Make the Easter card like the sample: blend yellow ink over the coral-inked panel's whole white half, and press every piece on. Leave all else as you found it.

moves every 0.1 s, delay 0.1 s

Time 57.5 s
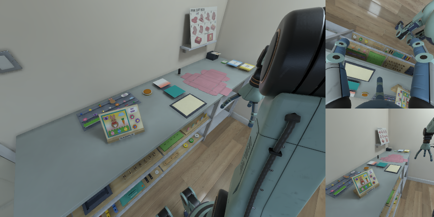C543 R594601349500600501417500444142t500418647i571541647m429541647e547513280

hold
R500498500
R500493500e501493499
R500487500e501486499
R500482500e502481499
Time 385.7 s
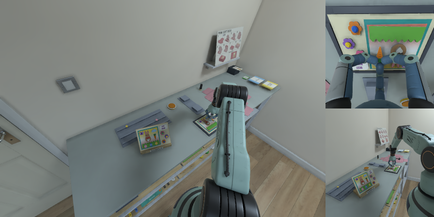C543 R598683412500600500400500494008t500487631i511506632m491505631e570576343

R499509502504496503500
R500510501503497502500
R500508500
hold
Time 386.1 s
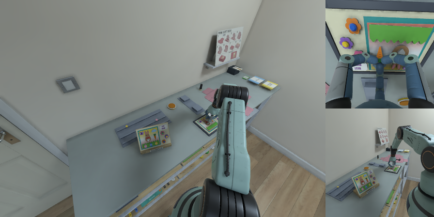C543 R598687413497600504401498489008t500487631i511506632m491505631e571577343

hold
hold
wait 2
Rt500503499i495497497m504497497
Rt500501500i499500500m501500500
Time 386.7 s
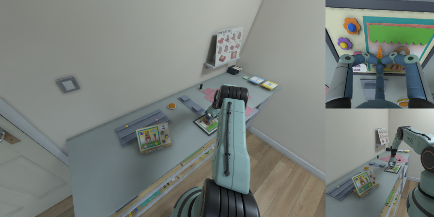C543 R598687413497600504401498489008t500487631i511506632m491505631e571577343

Rt500498500i502501500m498501500
Rt500497500i503502500m497502500
hold
Rm496502501
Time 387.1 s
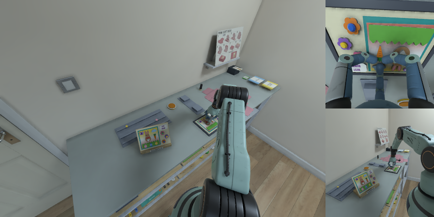C543 R598687413497600504401498489013t500484632i513508632m489507631e571577343

Ri502501500
Rm497501501
R500499500t500499501i501500501m498501501
R500495500
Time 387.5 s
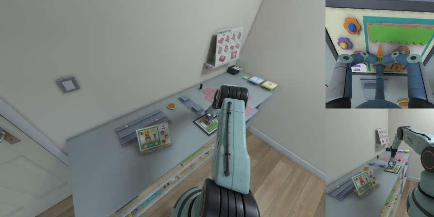C543 R598687413497600504401498489017t500484632i515508632m486508632e571577343

R500494500
hold
hold
hold
R499500500498500499500t500505500i495498500m504498501
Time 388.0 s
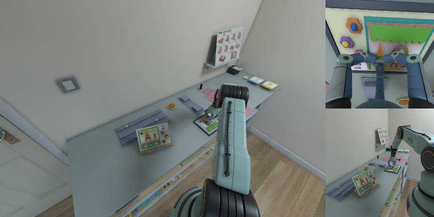C543 R598685413497600504401498489018t500483633i515508633m486508632e571576342

R499500500496500498500
R500500501497500498500t500505500i495497500m504497500
Rt500505500i495497500m505497500
R500500500t500504500i495497500m505497500
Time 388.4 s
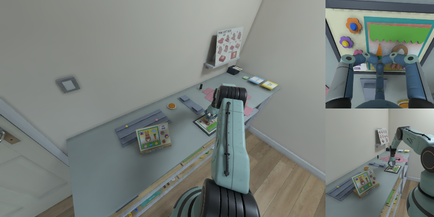C543 R598685413500600500401500489008t500488633i510506633m489506633e570578343

Rt500505500i495497500m505497500
R500500499t500505500i496497499m505497499
R503502496t500502499i497498498m503498498
R506504492t500503498i495497497m505497497
